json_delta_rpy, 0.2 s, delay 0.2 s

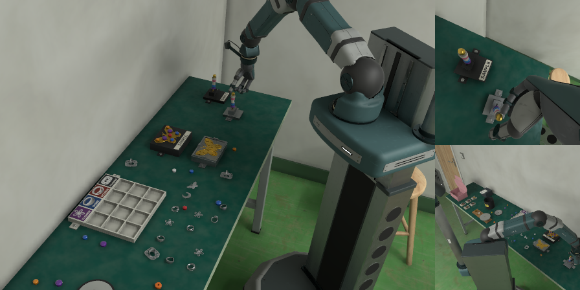R 101 -580 95, 57 20 -80, -75 -26 -60, 21, tips 15 2 124, 20 36 110, 5 39 104. Base. Camera 965 846 1083, -39 -70 -60, -89 45 6

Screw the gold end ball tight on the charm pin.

{"arm": {"position": {"x": 2.2, "y": -2.7, "z": 7.9}, "rotation": {"roll": -5.2, "pitch": 1.7, "yaw": 10.9}, "grip": 0.20, "thumb": {"thumb_x": 0.0, "thumb_y": 2.1, "thumb_z": 0.0}}}
